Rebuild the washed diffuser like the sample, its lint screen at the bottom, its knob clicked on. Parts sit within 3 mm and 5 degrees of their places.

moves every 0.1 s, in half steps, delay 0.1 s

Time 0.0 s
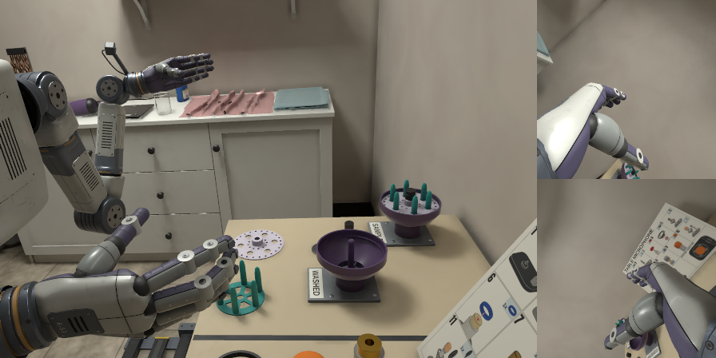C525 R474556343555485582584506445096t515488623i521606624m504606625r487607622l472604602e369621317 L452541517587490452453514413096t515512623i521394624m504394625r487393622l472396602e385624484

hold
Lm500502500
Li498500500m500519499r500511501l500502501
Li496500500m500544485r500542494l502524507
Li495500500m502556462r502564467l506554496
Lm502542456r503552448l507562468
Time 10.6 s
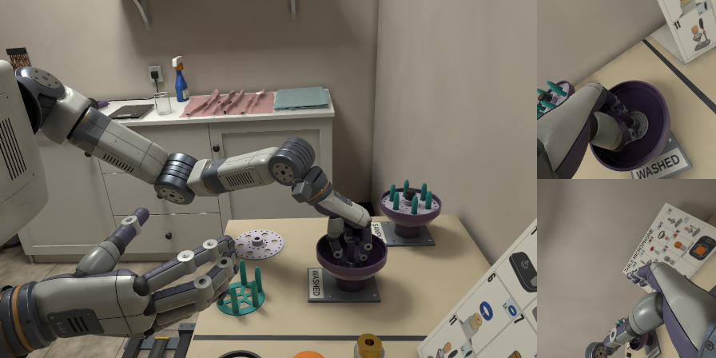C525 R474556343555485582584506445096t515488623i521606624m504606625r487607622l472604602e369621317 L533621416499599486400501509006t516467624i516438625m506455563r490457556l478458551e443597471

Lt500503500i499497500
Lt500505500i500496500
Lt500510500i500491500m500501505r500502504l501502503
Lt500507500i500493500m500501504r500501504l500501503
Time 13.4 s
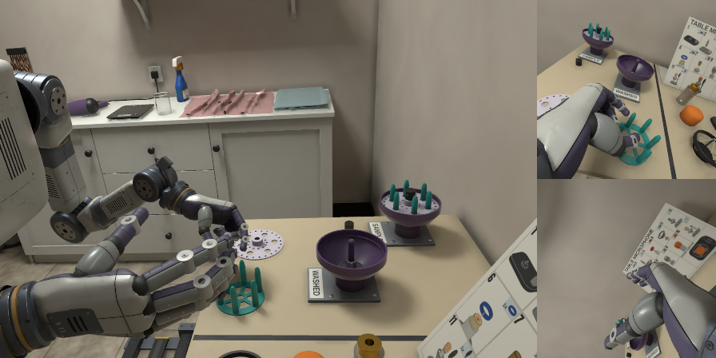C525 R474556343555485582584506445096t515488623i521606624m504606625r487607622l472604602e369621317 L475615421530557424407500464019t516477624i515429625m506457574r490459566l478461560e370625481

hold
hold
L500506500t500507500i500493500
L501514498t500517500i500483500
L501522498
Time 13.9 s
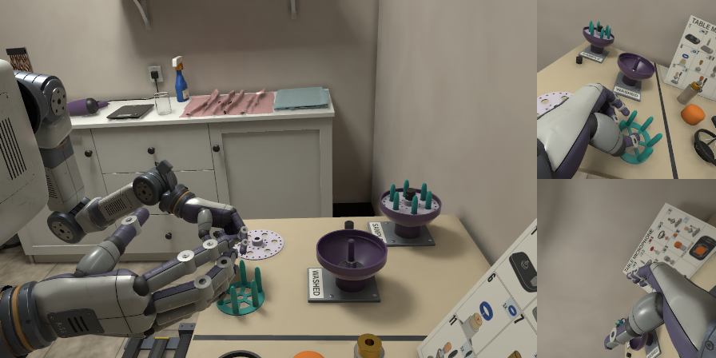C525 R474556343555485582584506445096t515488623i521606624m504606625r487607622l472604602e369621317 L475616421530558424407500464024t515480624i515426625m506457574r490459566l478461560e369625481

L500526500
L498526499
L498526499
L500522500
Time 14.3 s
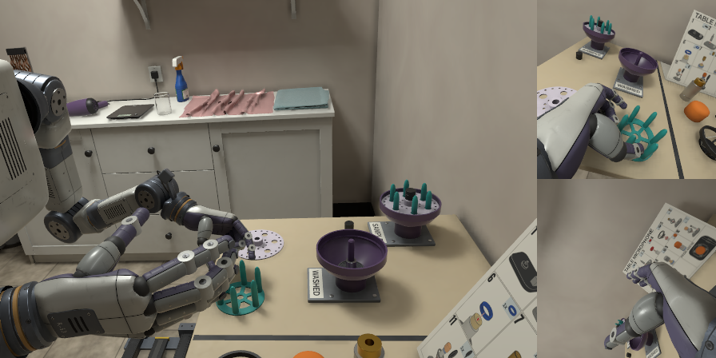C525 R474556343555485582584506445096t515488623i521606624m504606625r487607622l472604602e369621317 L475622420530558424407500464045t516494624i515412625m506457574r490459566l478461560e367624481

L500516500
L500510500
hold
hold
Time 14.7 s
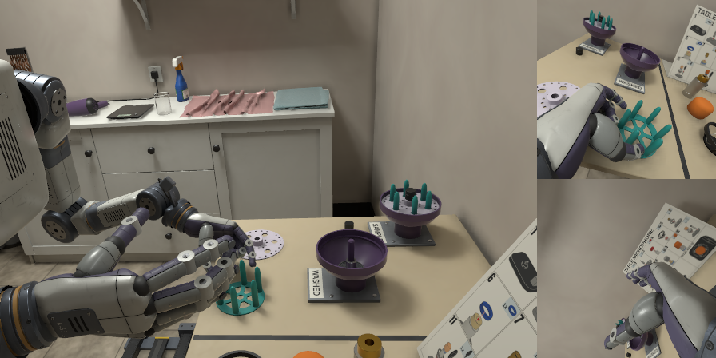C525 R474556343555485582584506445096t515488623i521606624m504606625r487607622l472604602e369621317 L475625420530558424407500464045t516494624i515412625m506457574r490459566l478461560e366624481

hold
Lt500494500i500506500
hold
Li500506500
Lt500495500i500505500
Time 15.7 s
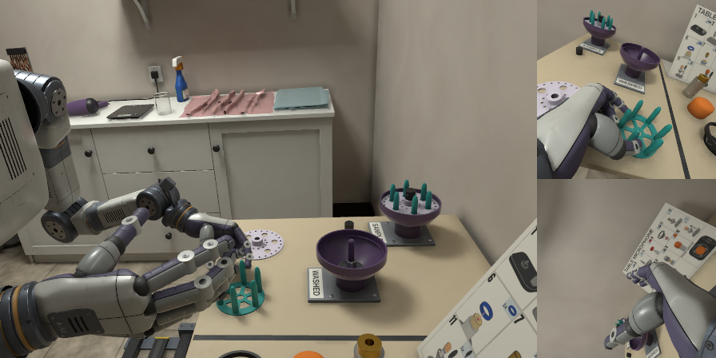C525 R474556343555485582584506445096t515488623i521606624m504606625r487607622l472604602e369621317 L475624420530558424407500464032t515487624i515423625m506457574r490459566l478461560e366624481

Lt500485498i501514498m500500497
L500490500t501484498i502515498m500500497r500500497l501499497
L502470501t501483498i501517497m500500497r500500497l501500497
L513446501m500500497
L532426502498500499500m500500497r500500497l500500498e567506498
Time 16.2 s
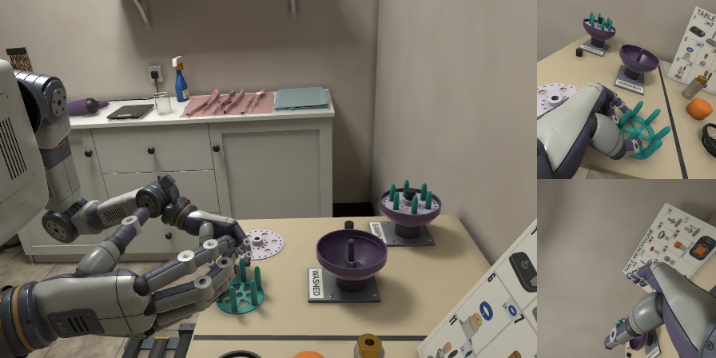C525 R474556343555485582584506445096t515488623i521606624m504606625r487607622l472604602e369621317 L475620420530558424407500464030t515485624i515424625m506457570r490459562l479460556e369625481

L551422504498498499500m500500497r500500497l500500498e591506494
L568424505498498499500e606502490
L581434507498496499500m500500497r500499497l500499498e611496485
L588444506
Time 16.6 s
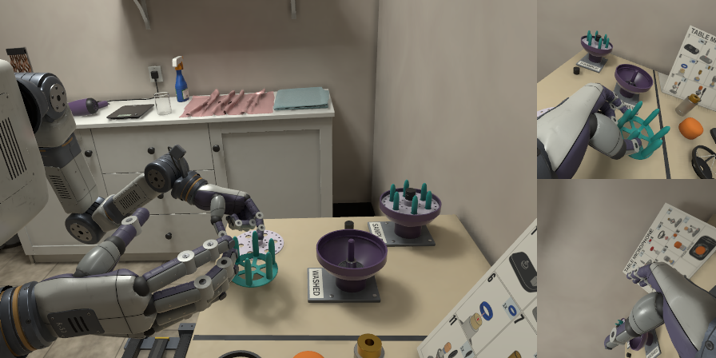C525 R474556343555485582583506445096t515488623i521606624m504606625r487607622l472604602e369621317 L487605421531557423407500463030t515485624i514424625m506457567r490460559l479460554e390625479

L592450506496496498500
L594456506m500499498r500499498l500499498
L596464507498496499500
L600470509498496499500
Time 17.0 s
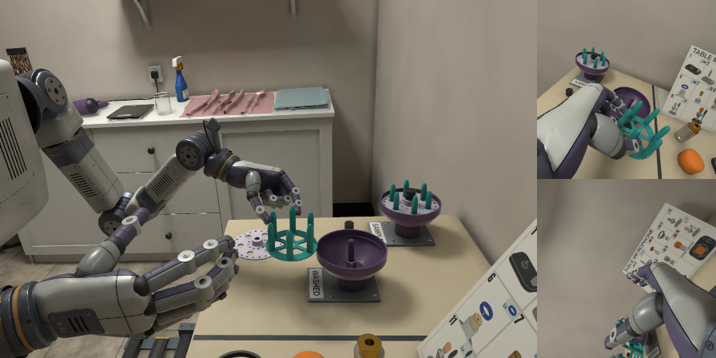C525 R474556343555485582583506445096t515488623i521606624m504606625r487607622l472604602e369621317 L506595422533555423408500461030t515485624i514424625m506456564r490458557l478459552e410620476

L595484509496496498500
L587498507e555470501
L565514506e536476512
L538524504e513490510
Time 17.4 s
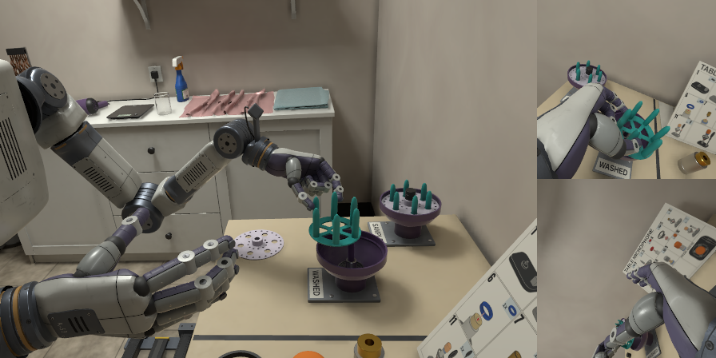C525 R474556343555485582583506445096t515488623i521606624m504606625r487607622l472604602e369621317 L525592424534554423409500459030t515485624i514424625m506456563r490458556l478459551e423614475

L514526502e496502503
L504516500
hold
hold
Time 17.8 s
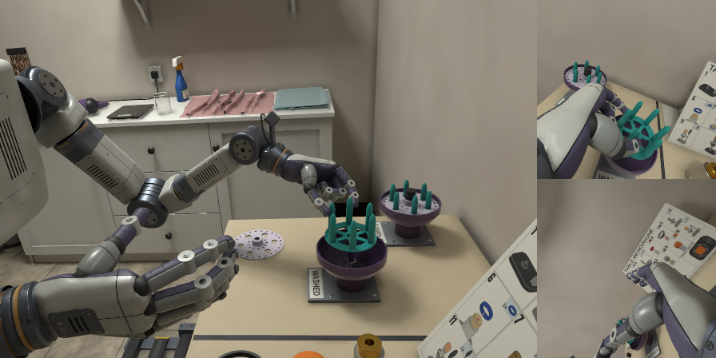C525 R474556343555485582584506445096t515488623i521606624m504606625r487607622l472604602e369621317 L529596424535554423409500459030t515485624i514424625m506456563r490458556l478459551e423614476

hold
L497502501495496496500
L496504500492494494500
L497504501494496495500
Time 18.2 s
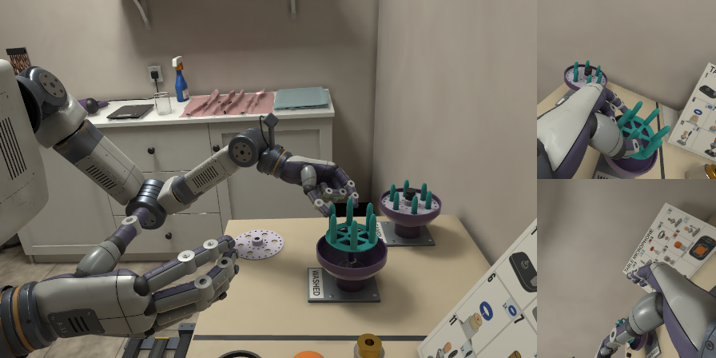C525 R474556343555485582584506445096t515488623i521606624m504606625r487607622l472604602e369621317 L529596424537551422410501457030t515485624i514424625m506456563r490458556l478459551e420615475

L500504500
L500512500
L500518500
L499514502
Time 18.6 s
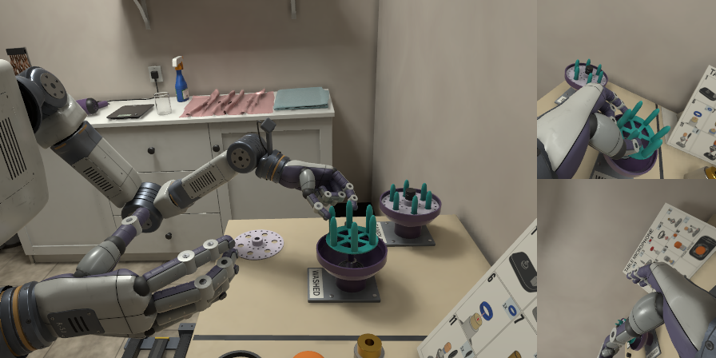C525 R474556343555485582584506445096t515488623i521606624m504606625r487607622l472604602e369621317 L529599424539549422410502457030t515485624i514424625m506456563r490458556l478459551e419616474

Lt500483497i503517497m500499499r500499499
hold
L500500500
L500502500
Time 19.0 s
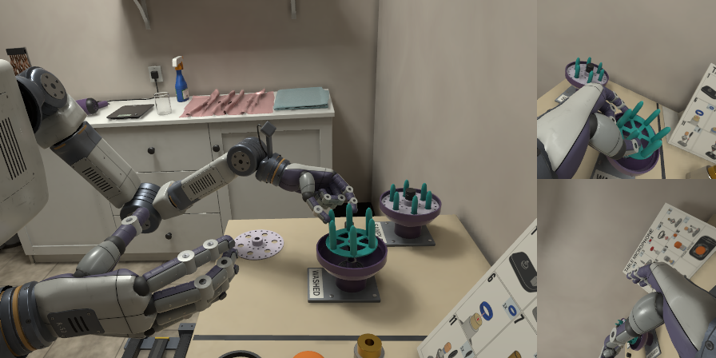C525 R474556343555485582584506445096t515488623i521606624m504606625r487607622l472604602e369621317 L529599424538549422410501457031t514485624i516424625m506455563r490457556l478459551e418617474

L500510500
L500520500
L501528498499500502500
L501532498
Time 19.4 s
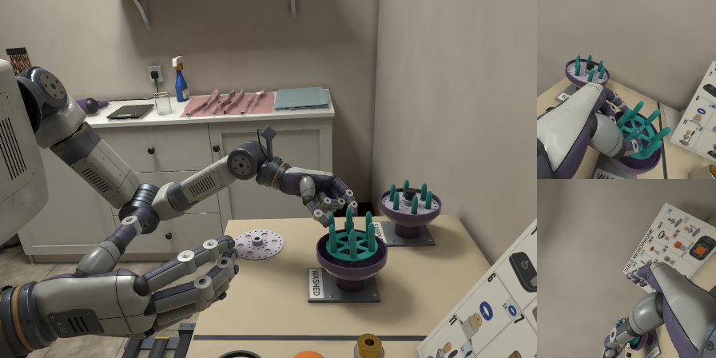C525 R474556343555485582584506445096t515488623i521606624m504606625r487607622l472604602e369621317 L529603424538549422410501456031t514485624i516423625m506455563r490457556l478459551e417617474

L500530500
L499526502t503483498
L500518500
L500510500
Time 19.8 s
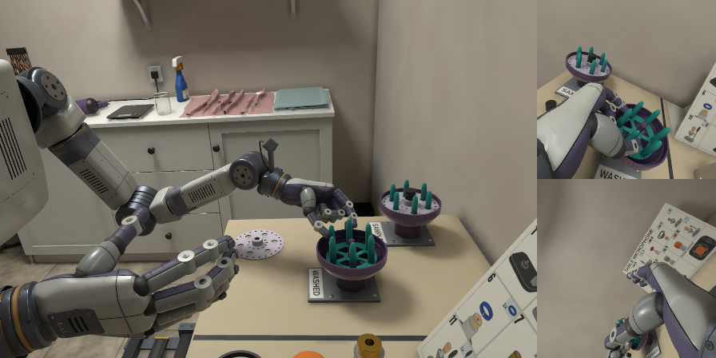C525 R474556343555485582584506445096t515488623i521606624m504606625r487607622l472604602e369621317 L529609424538549422410501457031t515485624i516424625m506455563r490457556l478459551e415618474

L500504500
hold
hold
Lt501492499i500508499
Lt499500500i500501500
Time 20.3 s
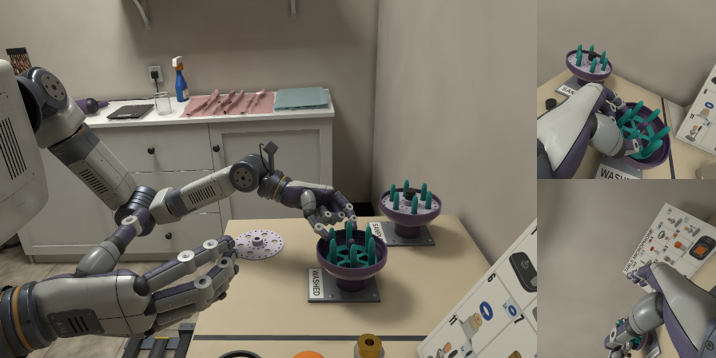C525 R474556343555485582584506445096t515488623i521606624m504606625r487607622l472604602e369621317 L529609424538549422410501456031t515485624i516423625m506455563r490457556l478459551e415618474

Lt500502500i500498500
Lt500504500i501496500
Lt500507500i500491500m500501503r500501502l500501501
Lm500501506r500502506l501503503
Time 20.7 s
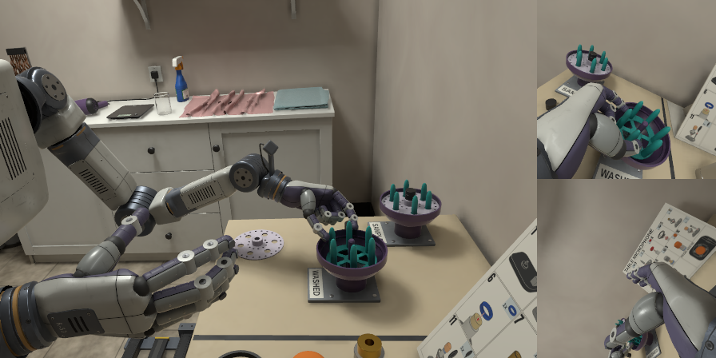C525 R474556343555485582584506445096t515488623i521606624m504606625r487607622l472604602e369621317 L529609424538549422410501456038t515489625i516419625m506455563r490457556l478459551e415618474

Lt500504500i499495500r500501504l501502505
Lm500500506r500503504
L500486500503502499500t501500500m500500506r500501505
L499460502506504501500m500501505l500499503
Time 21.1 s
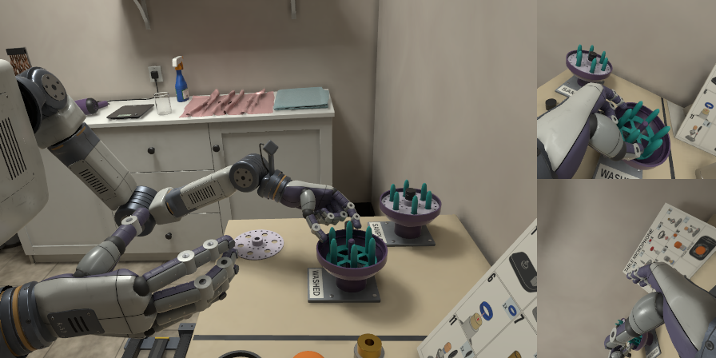C525 R474556343555485582584506445096t515488623i521606624m504606625r487607622l472604602e369621317 L529608424538550422410501457044t515493625i515414625m506456571r490461562l479461556e415618474

L489444508511508501500t500499500l500500504
L475448519518512500500r500500502
L462462529526518501500r500500501
L453482535530522501500
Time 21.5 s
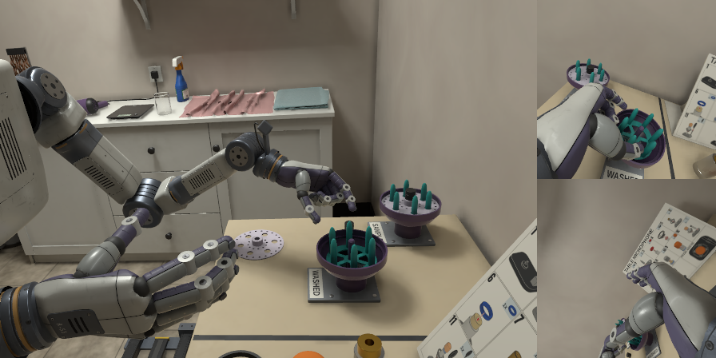C525 R474556343555485582584506445096t515488623i521606624m504606625r487607622l472604602e369621317 L524598428531559426407506465043t515493625i515414625m506457574r490460566l478461559e419614482

L452498537530524501500
L452508537530524501500
L455512534532524502500
L457516531532524502500
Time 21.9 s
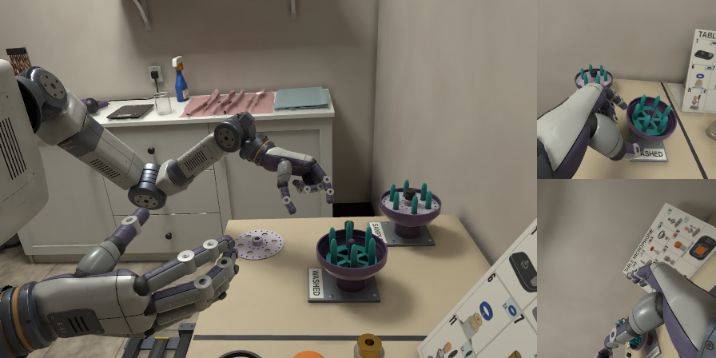C525 R474556343555485582584506445096t515488623i521606624m504606625r487607622l472604602e369621317 L513600436520575437402511483042t515493625i515414625m506457574r490460566l478461560e417610496

L460518530532524502500
L460522528532524502500
L462522529531524499500
L460524528531524499500
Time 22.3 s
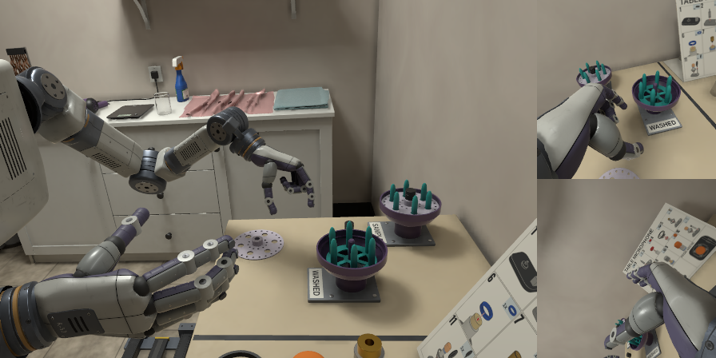C525 R474556343555485582584506445096t515488623i521606624m504606625r487607622l472604602e369621317 L504604443510588454401513503042t515493625i515414625m506457574r490460566l478461560e415605507

L461524526530522501500
L461528526532522502500
L461534526532524502500
L460536528532524502500
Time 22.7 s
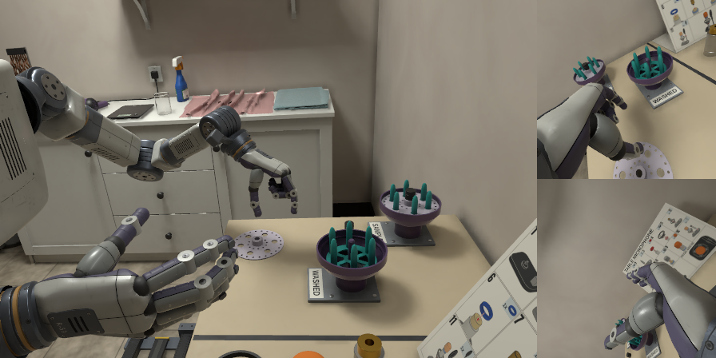C525 R474556343555485582584506445096t515488623i521606624m504606625r487607622l472604602e369621317 L496611449504597475403510522042t515493625i515414625m506457574r490460566l478461560e411600515

L461542526530522501500
L460548525530522501500
L466554522528520502500
L477550516522516501500
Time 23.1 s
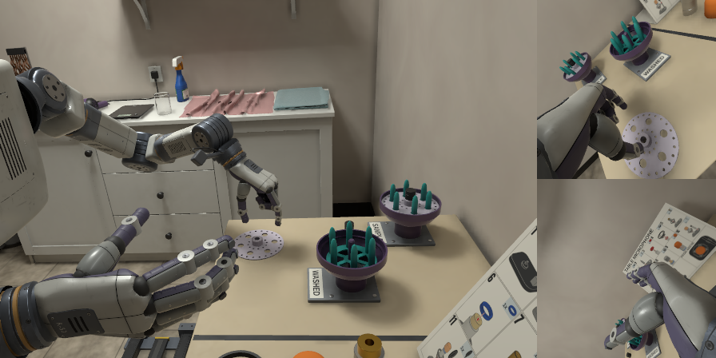C525 R474556343555485582584506445096t515488623i521606624m504606625r487607622l472604602e369621317 L488621455501600496408502539042t515493625i515414625m506457574r490460566l478461560e407596521

L488540507513510500500
hold
L500504500
hold
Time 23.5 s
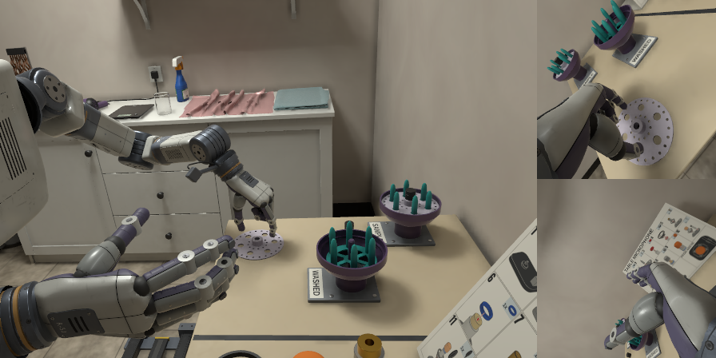C525 R474556343555485582584506445096t515488623i521606624m504606625r487607622l472604602e369621317 L486626456501600502410500543042t515493625i515414625m506457574r490460566l478461560e406596522

L500500500
L500504500t500489500i500511500
L500514500
L501520498t500490500i500510500
L501522498t500497499
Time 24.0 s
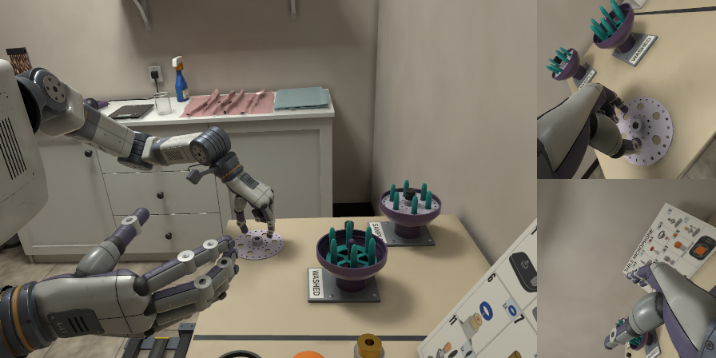C525 R474556343555485582584506445096t515488623i521606624m504606625r487607622l472604602e369621317 L486628456501600502410500543027t515483625i515424626m506457574r490460566l478461560e405597521

L500520500t500499500
L500516500t500498499i500505499
L500510500t501492499i501511498m500500498r500499498l501500498
Lt500499500i500499500m500500501r500500501l501500500
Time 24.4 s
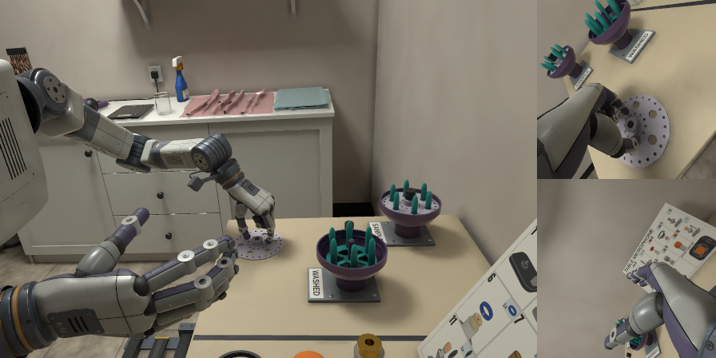C525 R474556343555485582584506445096t515488623i521606624m504606625r487607622l472604602e369621317 L486631456501600502410500543021t515479624i515430625m506457573r490460565l479461559e404598521

Lt500502501r500500501
Ll500500501
hold
Lt500494500i500505500
Lt500493500i500505500
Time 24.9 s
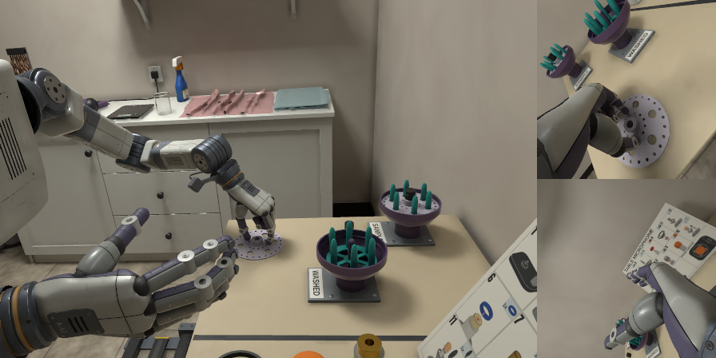C525 R474556343555485582584506445096t515488623i521606624m504606625r487607622l472604602e369621317 L486632456501600502410500543025t515481625i515426625m506457575r490460566l479461560e404598521

Lt500493500i500505500
Lt500494500i500505500
Lt500495500i500505500
Lt500495500i500505500
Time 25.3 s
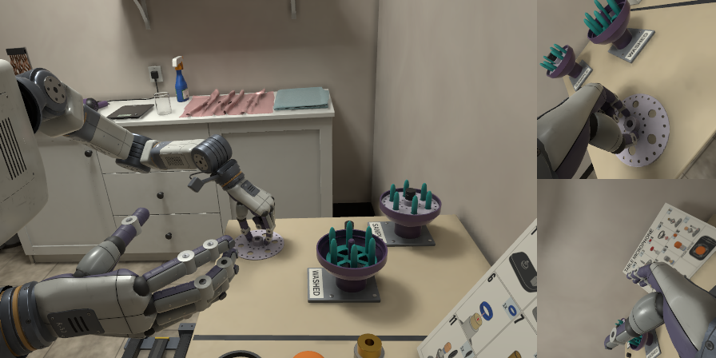C525 R474556343555485582584506445096t515488623i521606624m504606625r487607622l472604602e369621317 L486632456501600502410500543013t515473625i515432626m506457575r490460566l479461560e404598521

Lt500499500i500501500
Lt501494498i501506498m500500499r500500499l500500499
Lt501489497i502511497m500500497r500500497l500500497
Lt501486496i502514496
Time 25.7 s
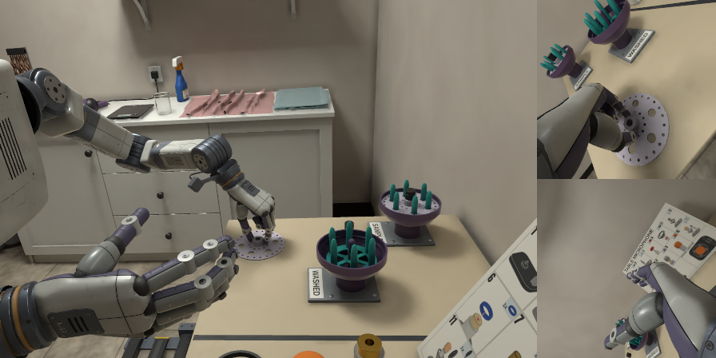C525 R474556343555485582584506445096t515488623i521606624m504606625r487607622l472604602e369621317 L486631456501600502410500543010t515470624i516434625m507457574r490460565l479461559e404598521

L500488500t501486496m500500497r500500497l501500497
L500468500500498500500t501485496i501514496m500500497r500500497l501499498
L507444494500496500500m500500497l501499498
L518424484500494500500m500500497r500500497l500500498
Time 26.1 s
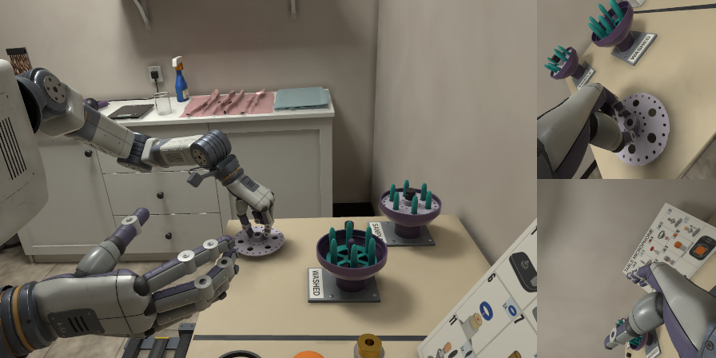C525 R474556343555485582584506445096t515488623i521606624m504606625r487607622l472604602e369621317 L487626456501600502409500542009t515470624i515435625m507457570r491460561l479460555e406596521

L532414473500492500500t501485495i502515496m500500497r500500497l500500498
L545418461500490500500m500500497l500500498
L554426450500488500500m500500497r499499497l500499498
L561434445500486500500
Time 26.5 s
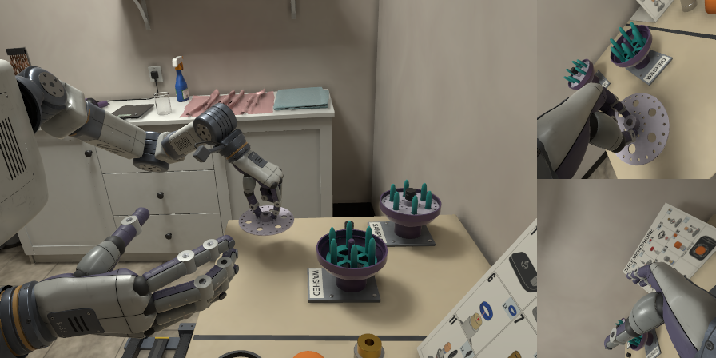C525 R474556343555485582583506445096t515488623i521606624m504606625r487607622l472604602e369621317 L495609449501600502406500535009t515469624i515435625m507457566r490460558l479460553e422596512

L567444441500486500500i503516495m500499497l500499499
L571452438500486500500
L572460435500486500500r500498499l500499499
L575466434500486500500
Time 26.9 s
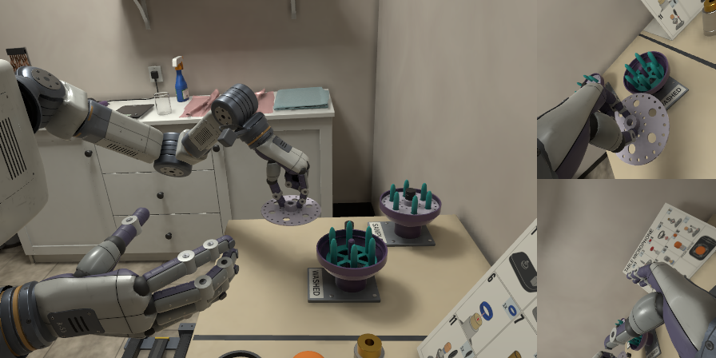C525 R474556343555485582583506445096t515488623i521606624m504606625r487607622l472604602e369621317 L510598436500600502403500525009t515470624i516435625m507456563r490459557l478459552e439592495

L575474434501486498500
L576480432501486498500
L572492435501488498500
L568506439501490498500
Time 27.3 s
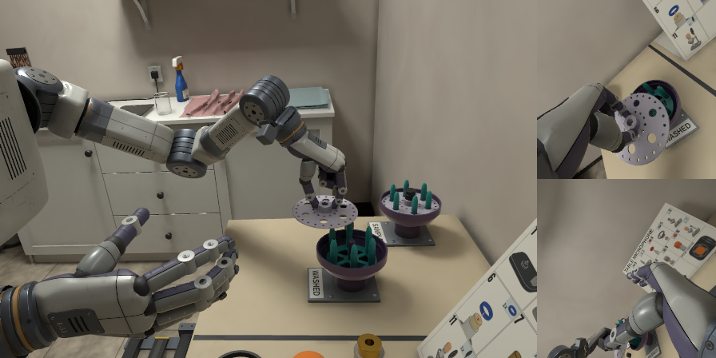C525 R474556343555485582583506445096t515488623i521606624m504606625r487607622l472604602e369621317 L526594422499600502401499516009t515470624i516435625m507456563r490458556l478458551e451584478

L552520456499494497500
L532528473499496497500
L513526491
L504516497
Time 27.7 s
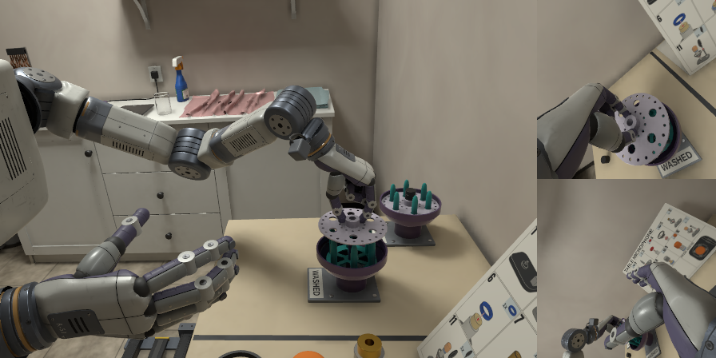C525 R474556343555485582584506445096t515488623i521606624m504606625r487607622l472604602e369621317 L533599415500600502401500513009t515470624i516435625m507456563r490458556l478458551e454583470

hold
hold
hold
L496502503498494499500
L494506504497490496500
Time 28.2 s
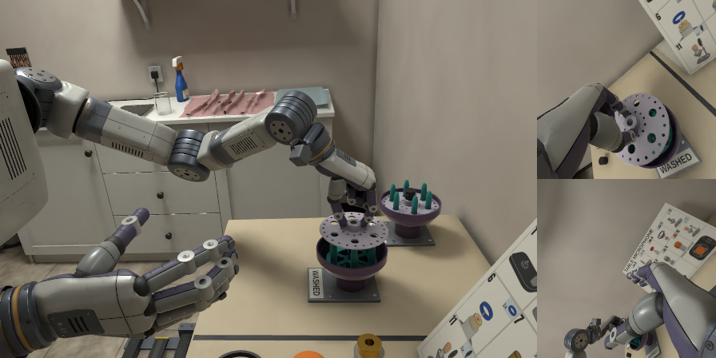C525 R474556343555485582584506445096t515488623i521606624m504606625r487607622l472604602e369621317 L533599415501600502401500512009t515470624i516435625m507456563r490458556l478458551e453583470

L496506503499492497500
L499506502
L500510500
L500518500
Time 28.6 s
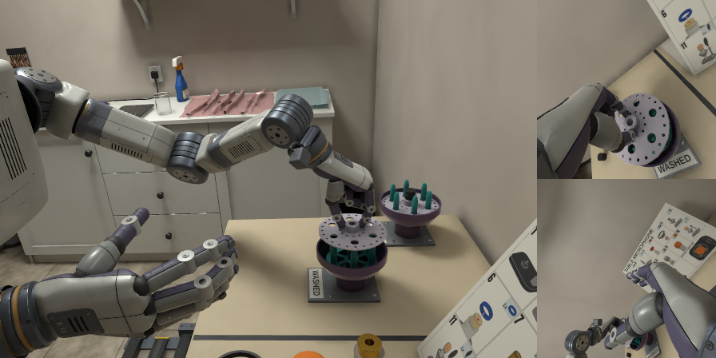C525 R474556343555485582584506445096t515488623i521606624m504606625r487607622l472604602e369621317 L533601415502600501400502507009t515470624i516435625m507456563r490458556l478458551e452585470

L500520500
L500518500
L500516500e497504507
L500516500
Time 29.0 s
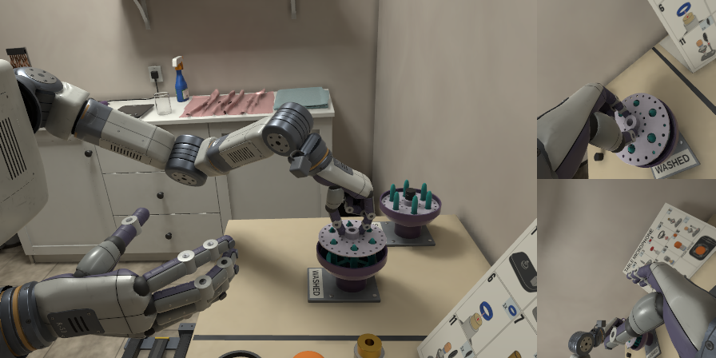C525 R474556343555485582584506445096t515488623i521606624m504606625r487607622l472604602e369621317 L533605415502600501400502508009t515470624i516435625m507456563r490458556l478458551e451586471

L500520500
L500524500
L500526500
L500526500
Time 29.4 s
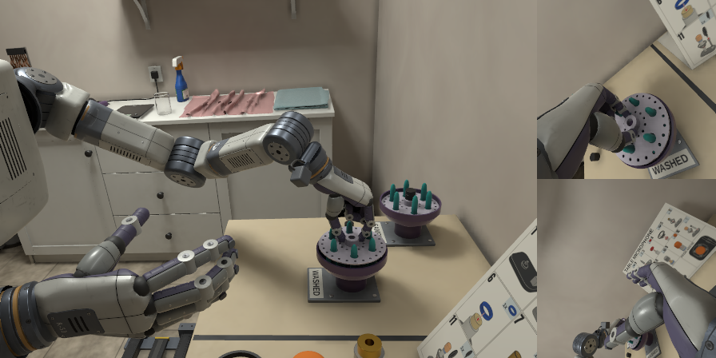C525 R474556343555485582584506445096t515488623i521606624m504606625r487607622l472604602e369621317 L533609415502600501400502507009t515470624i516435625m507456563r490458556l478458551e450588471

L500520500
L500510500
hold
hold
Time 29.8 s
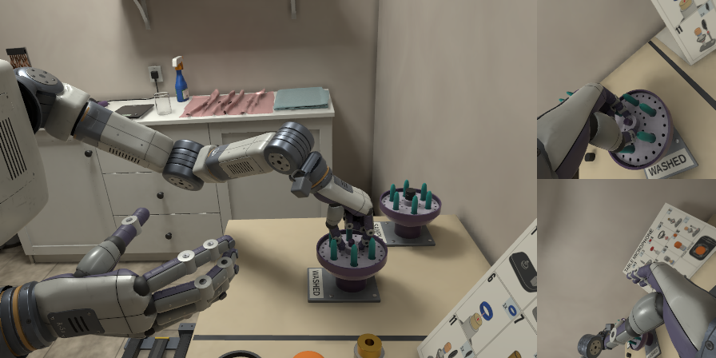C525 R474556343555485582584506445096t515488623i521606624m504606625r487607622l472604602e369621317 L533612415502600501400502508009t515470624i516435625m507456563r490458556l478458551e449589471

L500502500t501492498i501508498
Lt501500500i500501500
Lt500502500i500498500
Lt500504500i500496500
Lt500507500i500494500m500501503r500501502l500501501
Lm500500506r500503503l500500503
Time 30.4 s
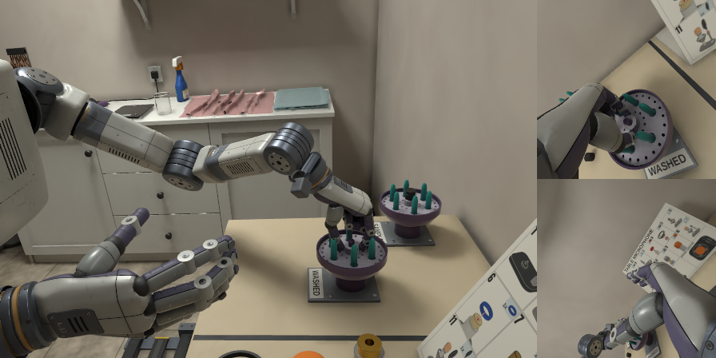C525 R474556343555485582584506445096t515488623i521606624m504606625r487607622l472604602e369621317 L533613415502600501400502507015t515474624i516431625m507456564r490458557l478458551e449589471

Lt500506500i500498500m500501507r500502506l501502504
Lm499500506r500501504l501502506
L500484500m499500505r500500503
L500456500t500500501r500500502l500501504
